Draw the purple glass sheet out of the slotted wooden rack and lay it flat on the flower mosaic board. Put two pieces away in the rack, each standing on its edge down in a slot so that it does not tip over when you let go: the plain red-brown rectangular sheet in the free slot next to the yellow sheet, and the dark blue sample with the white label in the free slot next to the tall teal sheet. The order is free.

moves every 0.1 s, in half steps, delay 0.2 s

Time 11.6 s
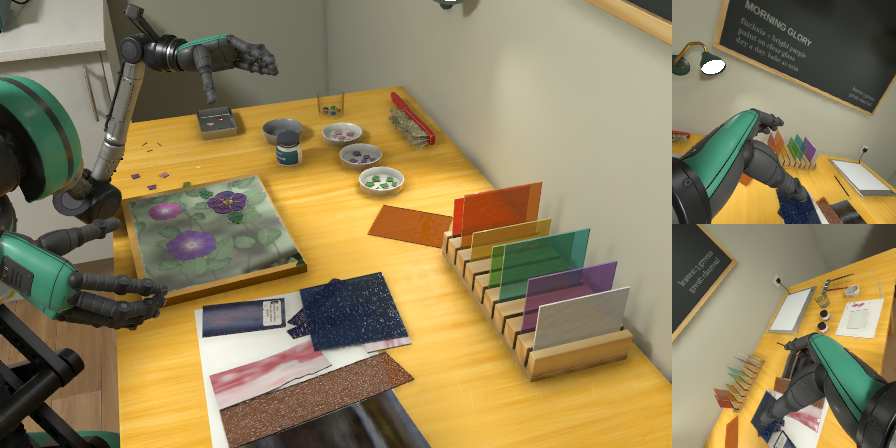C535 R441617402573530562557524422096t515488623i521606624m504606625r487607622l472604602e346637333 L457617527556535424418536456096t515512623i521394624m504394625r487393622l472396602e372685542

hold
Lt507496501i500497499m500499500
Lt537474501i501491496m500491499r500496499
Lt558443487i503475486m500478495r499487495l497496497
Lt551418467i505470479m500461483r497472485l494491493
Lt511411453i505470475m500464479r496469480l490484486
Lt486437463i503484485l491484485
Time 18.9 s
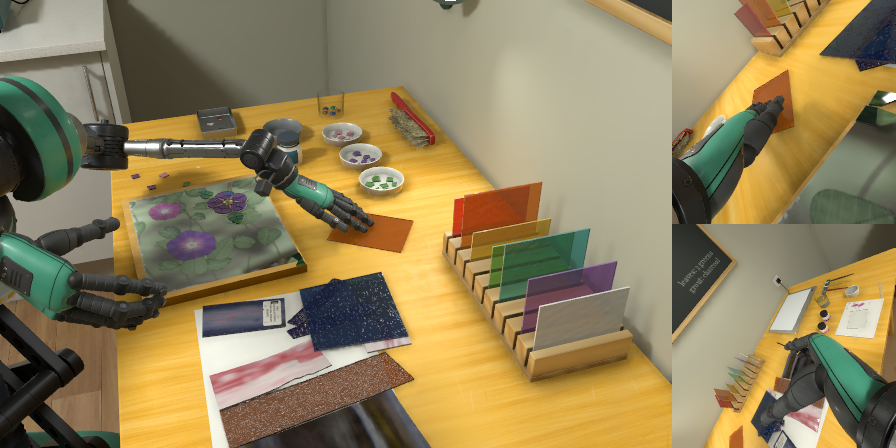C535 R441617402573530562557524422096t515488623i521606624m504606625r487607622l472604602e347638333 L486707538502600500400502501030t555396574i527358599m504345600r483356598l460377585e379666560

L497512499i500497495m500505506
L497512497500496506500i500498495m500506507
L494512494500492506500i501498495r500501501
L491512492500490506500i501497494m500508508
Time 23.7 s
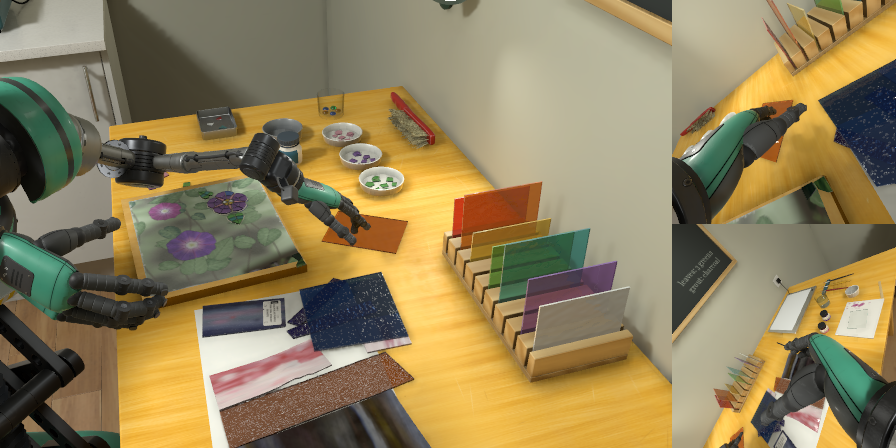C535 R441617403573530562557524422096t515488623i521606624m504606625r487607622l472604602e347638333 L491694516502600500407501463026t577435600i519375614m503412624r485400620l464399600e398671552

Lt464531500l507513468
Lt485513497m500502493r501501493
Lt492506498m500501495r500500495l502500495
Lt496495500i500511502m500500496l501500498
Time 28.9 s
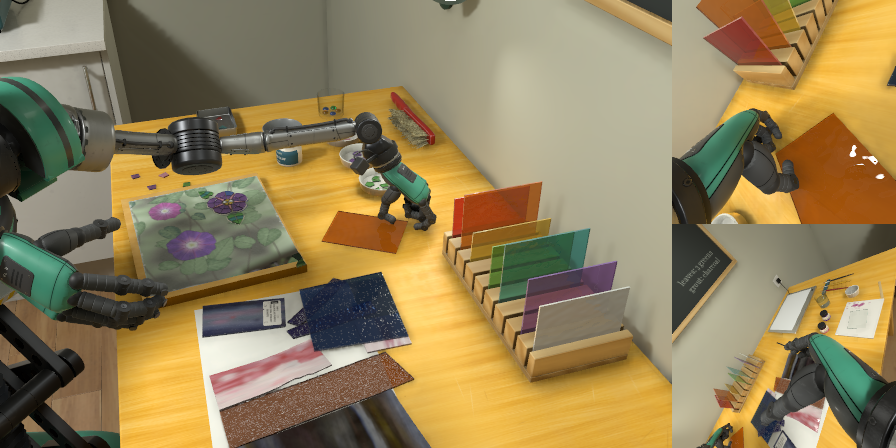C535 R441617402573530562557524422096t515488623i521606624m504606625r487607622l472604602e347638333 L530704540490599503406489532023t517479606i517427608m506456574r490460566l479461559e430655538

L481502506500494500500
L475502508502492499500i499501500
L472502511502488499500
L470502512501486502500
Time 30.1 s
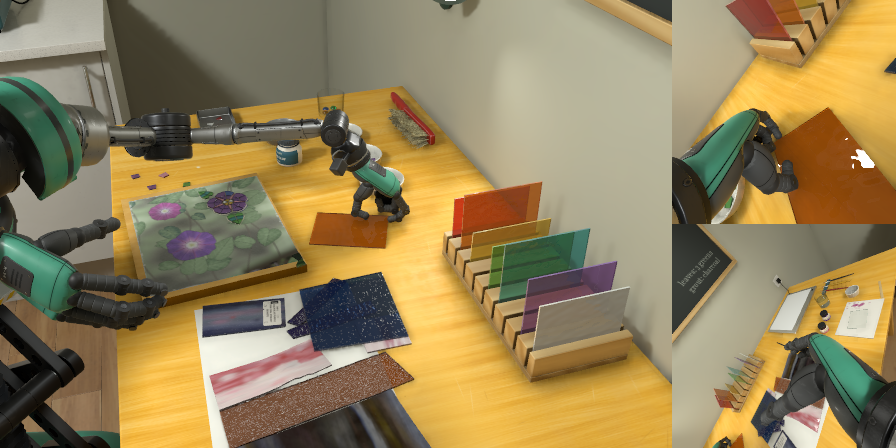C535 R441617402573530562557524422096t515488623i521606624m504606625r487607622l472604602e347638333 L516704546491600501401490508022t516479606i516427608m506456574r490460566l479461559e413657553

L469504508501482502500i500501500
L473502507501486502500
L478502505501488502500
L487502504
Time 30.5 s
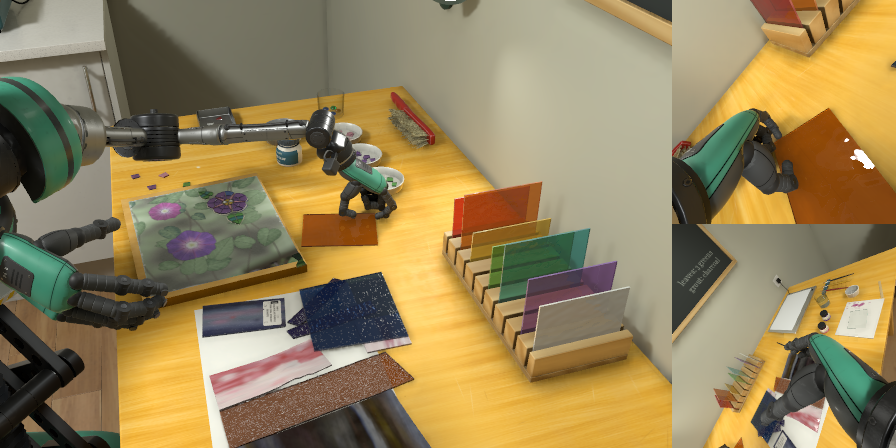C535 R441617402573530562557524422096t515488623i521606624m504606625r487607622l472604602e347638333 L510704548490600500401490494022t516479606i516427608m506456574r490460566l479461559e406659556

L492502503500496500500
hold
hold
hold
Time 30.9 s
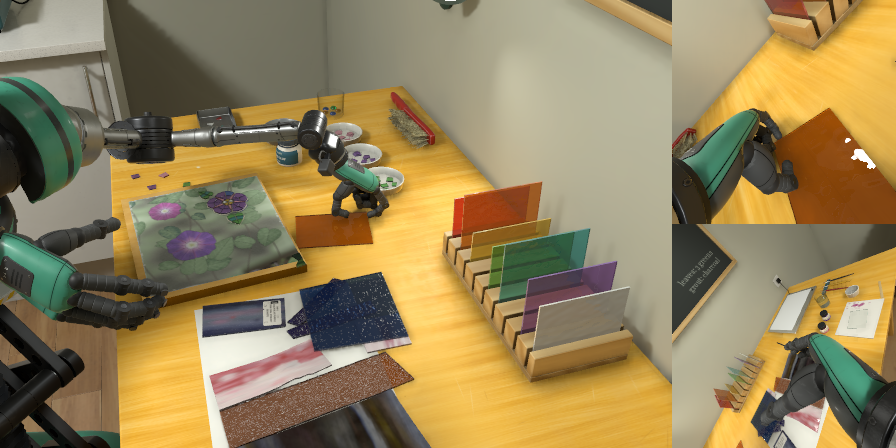C535 R441617402573530562557524422096t515488623i521606624m504606625r487607622l472604602e347638333 L506704549490600499401490488022t516479606i517428608m506456574r490460566l479461559e403661556

L498502501
L496502501499498503500i499500501
L491502505501494502500
L486502509500492500500
L483502512500490500500
L481502513501488502500i499499500
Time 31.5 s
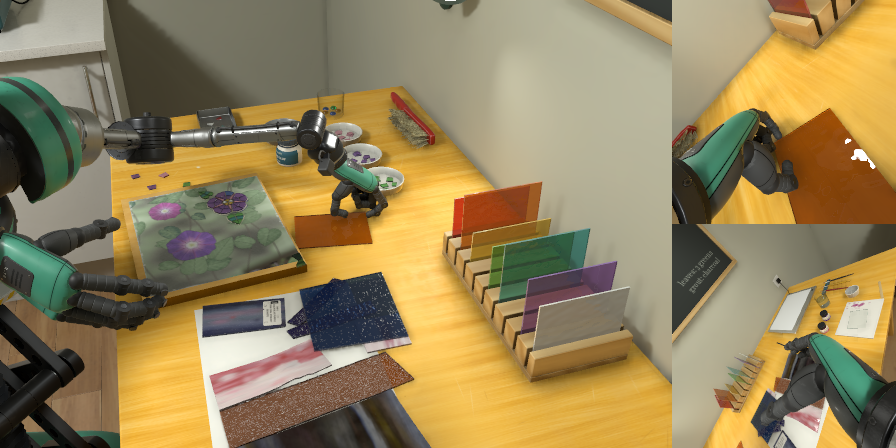C535 R441617402573530562557524422096t515488623i521606624m504606625r487607622l472604602e347638333 L506704549490599499401490486022t516479606i517428608m506456574r490460566l479461559e403661557

L482502515501488502500
L482502515500488500500
L482502515500488500500i500501500
L484502514501488502500
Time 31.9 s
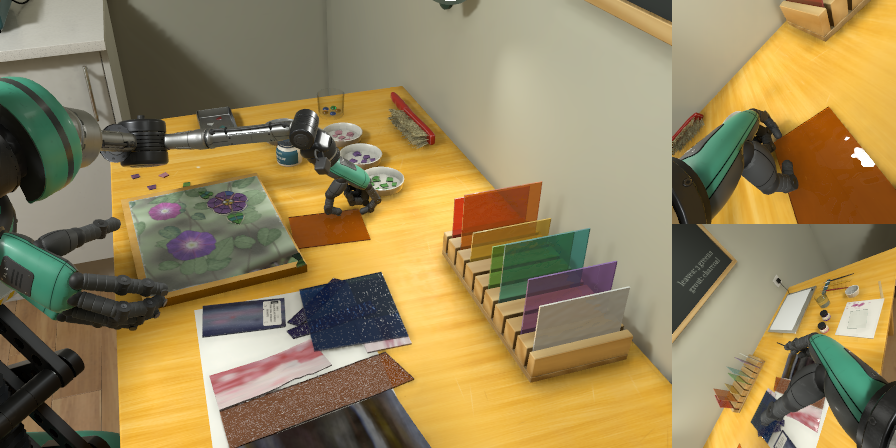C535 R441617402573530562557524422096t515488623i521606624m504606625r487607622l472604602e347638333 L502704552490600498403490477023t516479606i516426608m506456574r490460566l479461559e398664557

L485502511501488502500
L485500511500488500500
L490500508
hold
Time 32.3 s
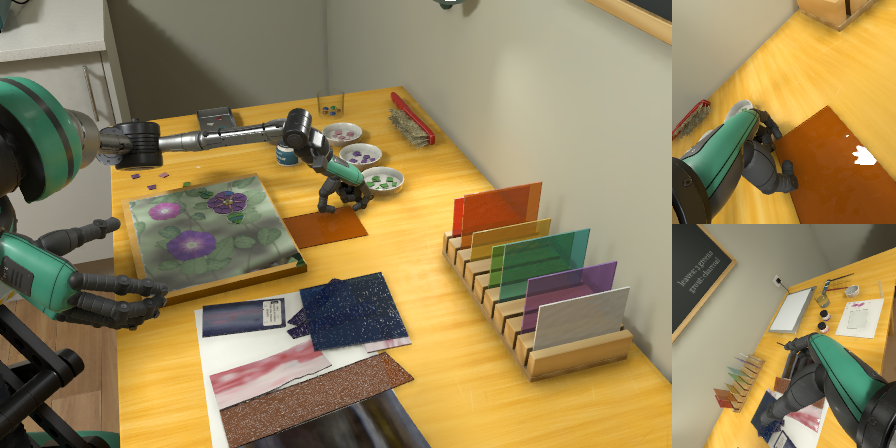C535 R441617402573530562557524422096t515488623i521606624m504606625r487607622l472604602e347638333 L499704554490599498405490470022t516479606i517427607m506456574r490460566l479461559e396665557

L501500502501498502500
L503498503
L511496501
L515492495498500501500
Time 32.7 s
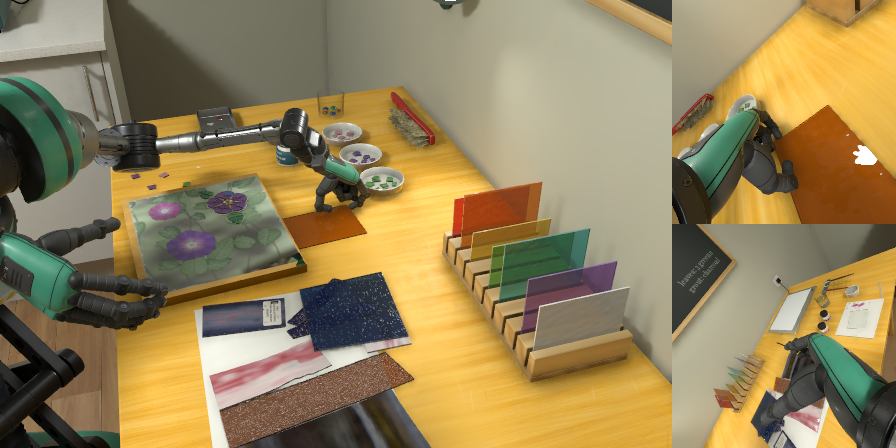C535 R441617402573530562557524422096t515488623i521606624m504606625r487607622l472604602e347638333 L498704555490599497407490466022t516479606i517427607m506456574r490460566l479461559e396665557

L517492482
L515494474
L513496468
L511498471
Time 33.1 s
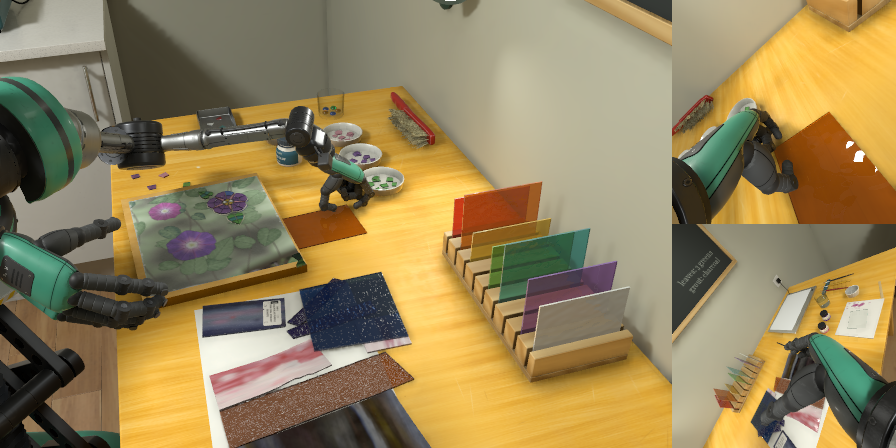C535 R441617403573530562557524422096t515488623i521606624m504606625r487607622l472604602e347638333 L501703553490599496407489466022t516479606i517427608m506456574r490460566l479461559e399664557

L508498480
L503498491
L501498496
hold
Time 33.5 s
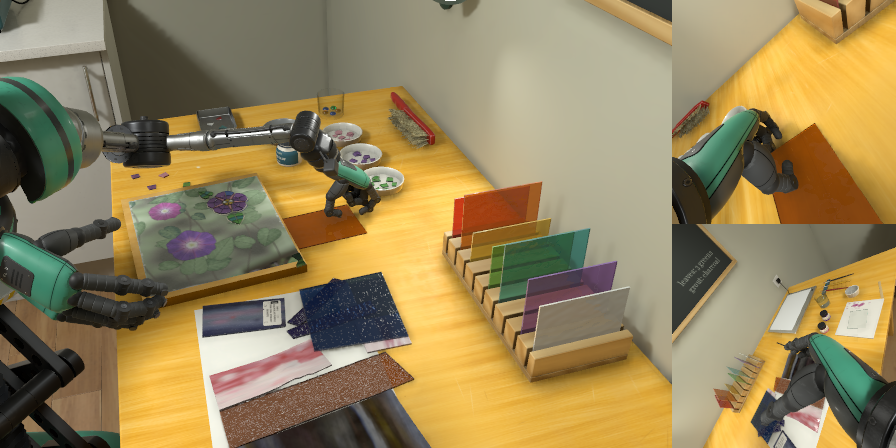C535 R441617402573530562557524422096t515488623i521606624m504606625r487607622l472604602e347638333 L503703548490599497407489466022t516479606i517427608m506456574r490460566l479461559e401663556

hold
L500502500
R498494501 Le499492503
R498486501
R498480501e497488505 L498500501e498484501
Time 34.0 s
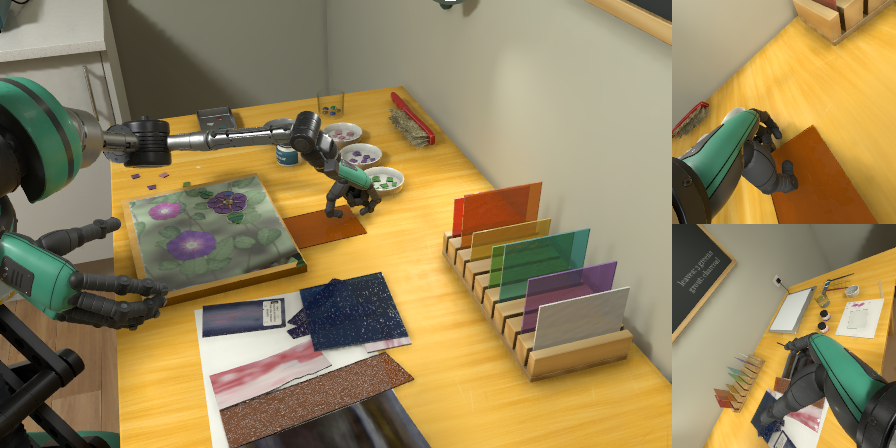C535 R441617403573530562557524422096t515488623i521606624m504606625r487607622l472604602e347637333 L503703547490599496407489466022t516479606i517427608m506456574r490460566l479461559e401662556

R498476501e494482508 Le497478497
R498468501499500498500e488472508 Le499472496
R498468501e488468508 Le498472494
R500464500e488464508 L500502500e498470494
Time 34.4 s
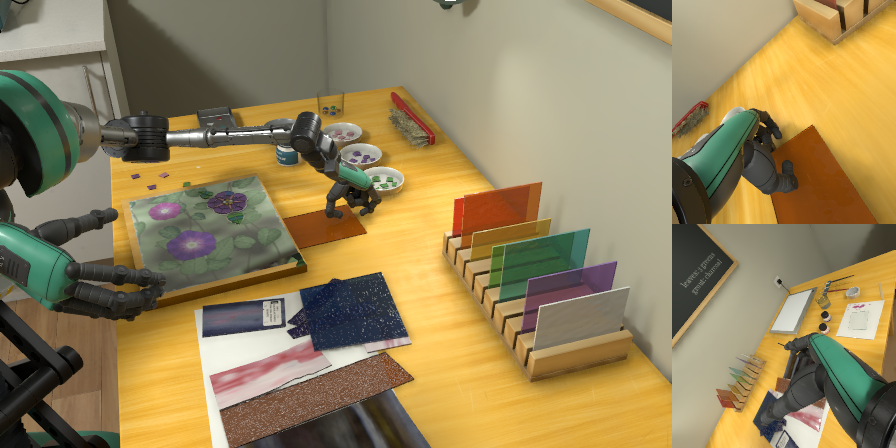C535 R441613403573530562557524422096t515488623i521606624m504606625r487607622l472604602e346635334 L503703547490599496407489466022t516479606i517427608m506456574r490460566l479461559e401659556

R500460500e488460508 L502502499500500500500e499468492
R500462500e488460508 L500502500e499470490
R500460500e488460508 Le499470490
R500460500e488460508 Le499470490
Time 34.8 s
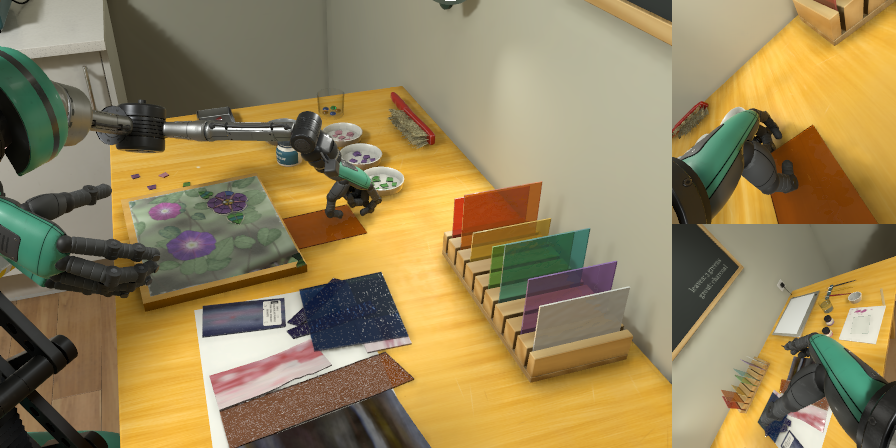C535 R440605403573529562557524422096t515488623i521606624m504606625r487607622l472604602e344627336 L503703548489599496407489466022t516479606i517427608m506456574r490460566l479461559e401653555

R500462500e488460508 L500498500e498470488
R500466500e490464508 Le500472487
R501470497e492470507 Le501476489
R501476497e496474506 L499500498e499482492
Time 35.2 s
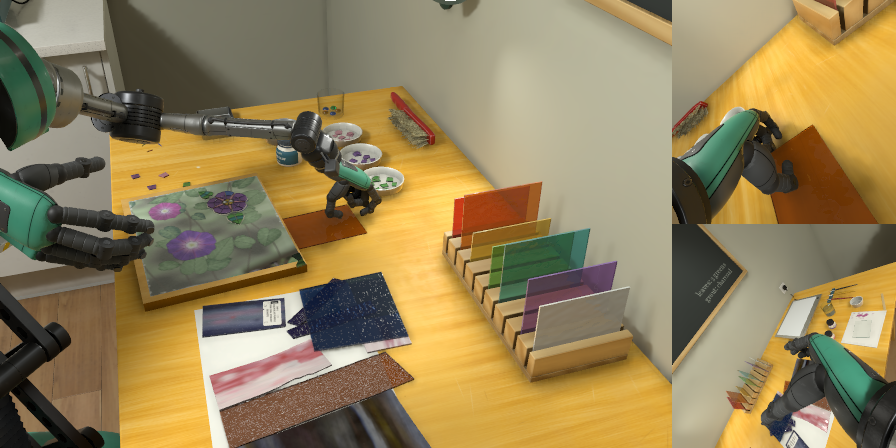C535 R440596403573529562557524422096t515488623i521606624m504606625r487607622l472604602e341618338 L503703548489599496407488466022t516479606i517427608m506456574r490460566l479461559e401646552

R500480500e497480505 Le499486492
R500486500e500486506 L500498500
R502490499 L500496500
R502496499501500502500 L500498500
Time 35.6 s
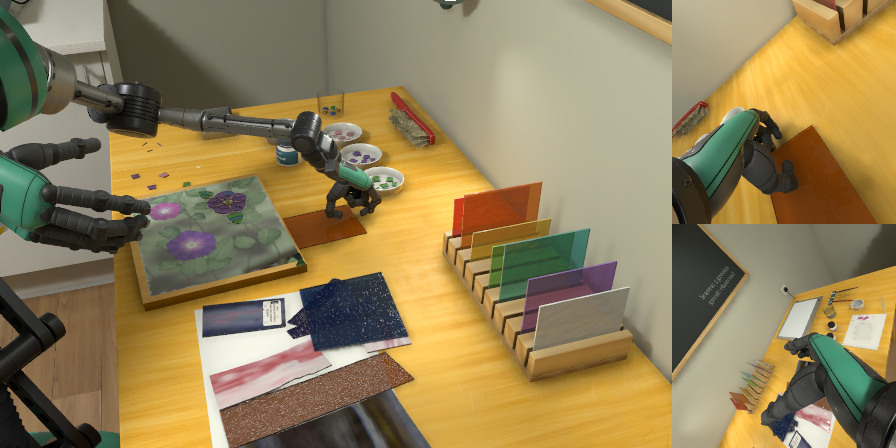C535 R441590403573529562557524422096t515488623i521606624m504606625r487607622l472604602e340611339 L503703547489599496407489466022t516479606i517427608m506456574r490460566l479461559e401641550

hold
hold
hold
R498498501
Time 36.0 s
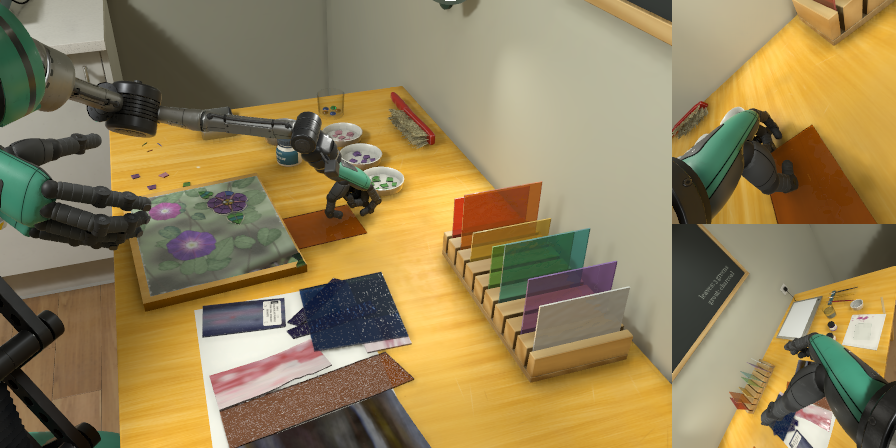C535 R441590403572530562557525422096t515488623i521606624m504606625r487607622l472604602e340611340 L503703547489599496407489466022t516479606i517427608m506456574r490460566l479461559e401641550

L500502500
L500506500
L500510500
L500510500
L500510500
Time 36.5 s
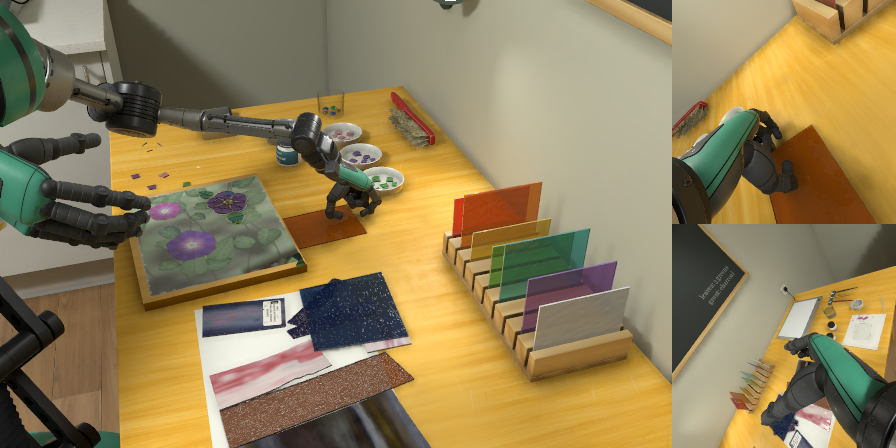C535 R441590403572530562557525422096t515488623i521606624m504606625r487607622l472604602e340611340 L503704547489599496407489466022t516479606i517427608m506456574r490460566l479461559e401641549

L500498500
hold
L500500500
hold
